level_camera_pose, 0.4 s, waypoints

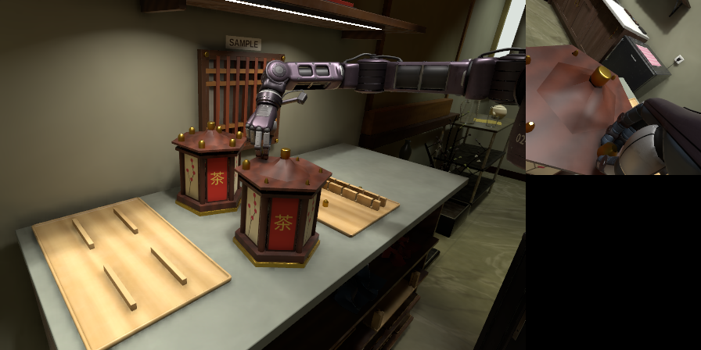R 19 235 728, 0 100 0, -30 0 -95, 10, tips 14 29 104, 20 51 105, 5 51 105, -9 36 47, -18 35 43. Base. Camera 446, 2 37 93, 100 -6 0
R505559432500600500470500405010t500500500i500500500m500500500r500500500l500500500 B500500500

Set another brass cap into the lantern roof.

R505559432500600500470500405018t500495500i500506500m500505500r501499500l501499501
